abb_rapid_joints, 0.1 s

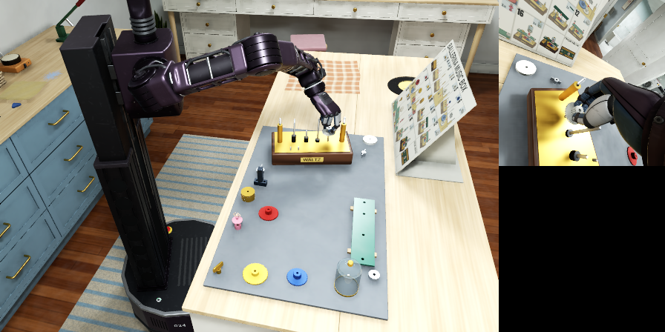R joints 113 13 -132 88 81 -75 124, 582 -108 989, 0 0 -100, 64 -77 0, 9, tips 12 29 105, 20 51 105, 5 51 106, -8 36 47, -18 35 43. Torso joints 683. Base. Camera 302 -1131 1704, 2 77 -64, 100 -6 -5
MoveAbsJ [112.9,13.3,-131.7,88.4,81.0,-75.2,124.3], vmax, fine, tool0;
g_MoveTo 8.9;
Set_thumb [12.1,29.4,104.7];
Set_index [20.3,51.0,105.2];
Set_middle [4.9,50.9,105.7];
Set_ring [-8.3,35.7,46.9];
Set_little [-18.5,35.0,42.8];
Set_torso [683.3];
Set_base [0.0,0.0,0.0];

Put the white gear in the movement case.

MoveAbsJ [112.4,13.1,-131.8,88.3,80.7,-75.1,124.8], vmax, fine, tool0;
g_MoveTo 0.0;
Set_thumb [12.1,44.5,99.6];
Set_index [18.6,43.5,102.3];
Set_middle [4.8,42.6,102.1];
Set_ring [-8.3,35.3,47.1];
Set_little [-18.2,35.0,42.8];
Set_base [0.1,0.0,0.0];
